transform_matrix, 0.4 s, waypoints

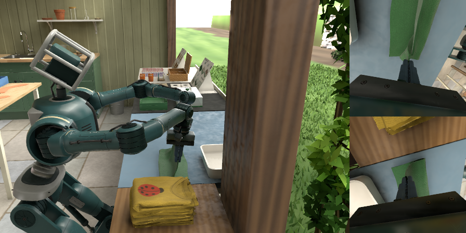R 498 -109 892, -11 1 -99, -99 2 11, 3. L 505 117 893, -29 1 -96, -96 1 29, 3. Base. Camera 403 -1181 1454, 7 94 -33, 100 -8 -1
right matrix: -0.016 -0.993 -0.114 0.498 -1.000 0.015 0.005 -0.109 -0.004 0.114 -0.994 0.892; gripper: 0.003
left matrix: -0.014 -0.958 -0.285 0.505 -1.000 0.014 0.005 0.117 -0.001 0.285 -0.958 0.893; gripper: 0.003
base: 0.000 0.000 0.000

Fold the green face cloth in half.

right matrix: -0.016 -0.991 -0.136 0.525 -1.000 0.015 0.010 -0.109 -0.008 0.136 -0.991 0.855; gripper: 0.001
left matrix: -0.015 -0.945 -0.327 0.532 -1.000 0.013 0.007 0.116 -0.003 0.327 -0.945 0.856; gripper: 0.001
